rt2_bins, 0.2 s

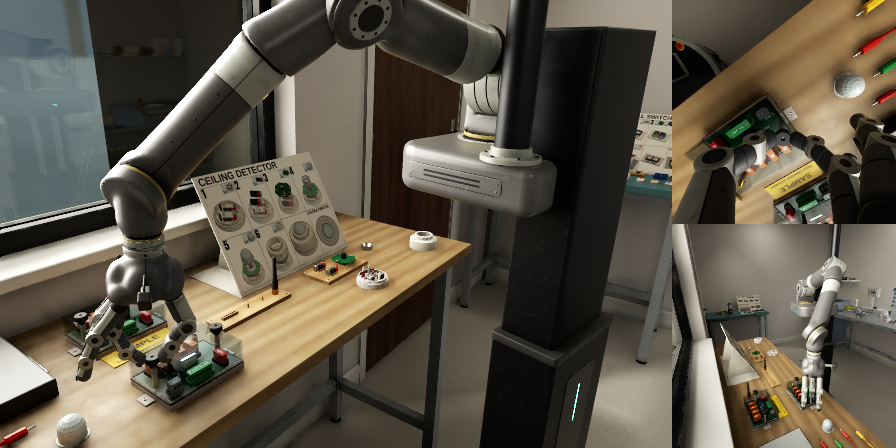R 270 615 83, 2 5 -100, 43 90 5, 16, tips 0 -22 175, 30 95 176, 0 17 178, -30 95 176. Base. Camera -462 858 550, 71 -62 -32, -66 -75 1

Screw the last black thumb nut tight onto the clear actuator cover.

0 128 128 128 128 127 49 252 128 128 128 128 128 128 128 128 128 128 128 128 128 128 128
